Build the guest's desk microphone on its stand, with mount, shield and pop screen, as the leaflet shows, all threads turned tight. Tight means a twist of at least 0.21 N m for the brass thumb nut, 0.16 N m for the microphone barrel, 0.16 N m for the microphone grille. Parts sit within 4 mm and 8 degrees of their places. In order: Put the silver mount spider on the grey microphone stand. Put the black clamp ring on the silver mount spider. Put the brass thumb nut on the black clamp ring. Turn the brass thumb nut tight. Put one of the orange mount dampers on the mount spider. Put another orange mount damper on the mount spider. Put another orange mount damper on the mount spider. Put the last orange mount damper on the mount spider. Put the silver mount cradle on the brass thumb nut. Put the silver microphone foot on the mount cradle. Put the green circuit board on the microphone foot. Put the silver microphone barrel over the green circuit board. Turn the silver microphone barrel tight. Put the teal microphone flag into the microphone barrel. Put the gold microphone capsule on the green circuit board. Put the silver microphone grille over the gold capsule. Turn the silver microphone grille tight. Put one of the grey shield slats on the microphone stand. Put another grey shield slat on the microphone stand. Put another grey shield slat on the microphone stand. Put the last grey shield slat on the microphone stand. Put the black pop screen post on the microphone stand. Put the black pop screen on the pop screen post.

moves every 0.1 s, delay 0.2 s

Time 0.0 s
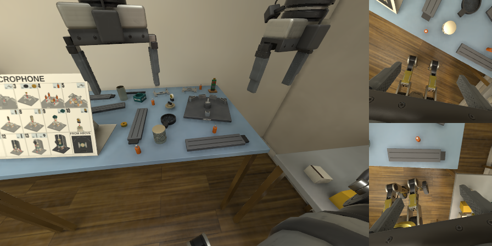C539 R553533323500600500593500538110e606494278 L469529313500600500593500538110e421486260 E478539

hold
R500498500 L500498500
R500493500e500493500 L500493500e500493500
R500487500e500486500 L500487500e500486500
R500481500e500481500 L500481500e500481500
R500476500e499478500 L500476500e501479500
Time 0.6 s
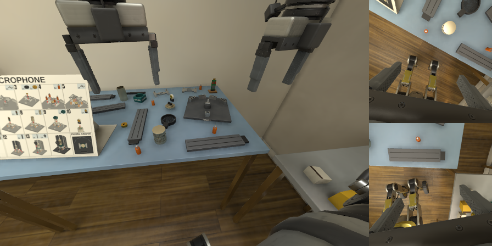C539 R553533323500600500593500538110e606495278 L469529313500600500593500538110e421487260 E478539

R500475500e499477500 L500475500e501478500
R500476500e499478500 L500476500e501478500
R500478500e500479500 L500478500e500479500
R500480500e500479500 L500480500e500479500
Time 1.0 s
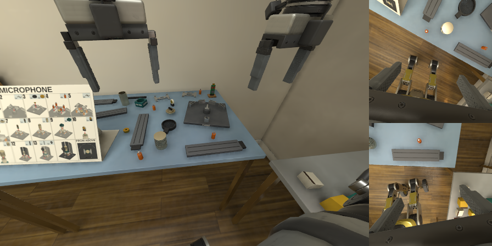C539 R553531323500600500593500538110e606495278 L469528313500600500593500538110e422487260 E478539

R500481500e500479500 L500480500e500479500
R500480500e500479500 L500480500e500479500
R500478500e500479500 L500479500e500479500
R500479500e500480500 L500480500e500480500
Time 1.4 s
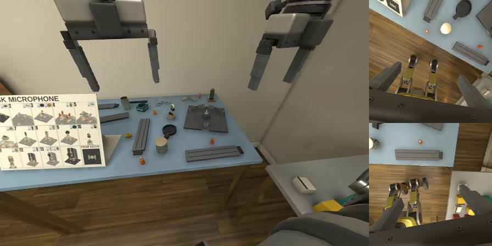C539 R553531323500600500593500538110e606495278 L469527313500600500593500538110e422487260 E478539

R500481500e500480500 L500480500e500480500
R500481500e500480500 L500480500e500480500
R500480500e500480500 L500481500e500480500
R500482500e501481500 L500483500e499481500
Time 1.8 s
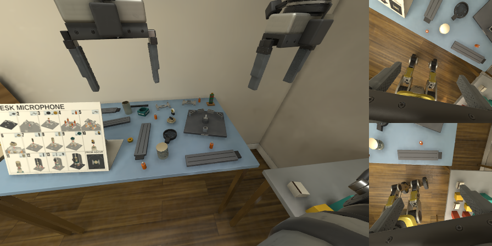C539 R553531323500600500593500538110e606495278 L469527313500600500593500538110e422487260 E478539

R500487500e502484501 L500487500e498482501
R500494500 L500493500
hold
hold
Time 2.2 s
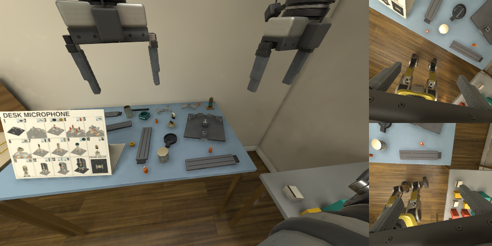C539 R553533323500600500593500538110e606495278 L469529313500600500593500538110e421487260 E478539

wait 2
L500500500
hold
R498500500500501502500
R496501499499503504500
